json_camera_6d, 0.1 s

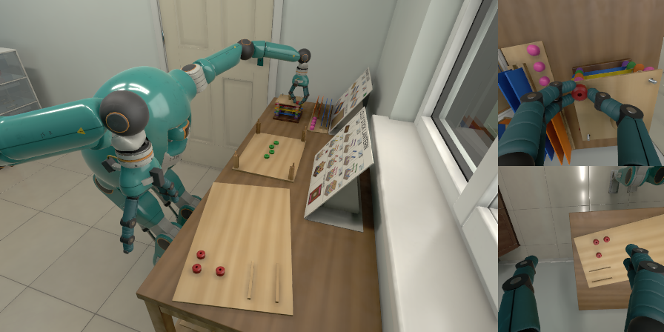R -204 109 562, -3 82 57, 31 -54 78, 126, tips 0 -75 146, 12 74 147, -12 74 147. L 269 -356 1477, -2 83 56, -86 -30 41, 16, tips 0 17 145, 12 -15 146, -12 -17 146. Base. Camera 666, 3 -82 -57
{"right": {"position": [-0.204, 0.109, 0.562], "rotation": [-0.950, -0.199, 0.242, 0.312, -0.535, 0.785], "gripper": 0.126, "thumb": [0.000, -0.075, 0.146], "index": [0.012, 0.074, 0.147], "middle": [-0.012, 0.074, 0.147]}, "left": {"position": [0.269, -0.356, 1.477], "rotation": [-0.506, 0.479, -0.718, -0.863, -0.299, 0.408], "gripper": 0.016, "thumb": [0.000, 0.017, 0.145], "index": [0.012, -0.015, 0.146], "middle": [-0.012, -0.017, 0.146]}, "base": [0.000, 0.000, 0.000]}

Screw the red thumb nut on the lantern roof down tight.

{"right": {"position": [-0.203, 0.109, 0.562], "rotation": [-0.950, -0.199, 0.242, 0.312, -0.535, 0.785], "gripper": 0.126, "thumb": [0.000, -0.075, 0.146], "index": [0.012, 0.074, 0.147], "middle": [-0.012, 0.074, 0.147]}, "left": {"position": [0.270, -0.356, 1.478], "rotation": [-0.847, 0.293, -0.444, -0.531, -0.488, 0.692], "gripper": 0.001, "thumb": [0.000, 0.007, 0.140], "index": [0.012, -0.007, 0.144], "middle": [-0.012, -0.008, 0.143]}, "base": [0.000, 0.000, 0.000]}
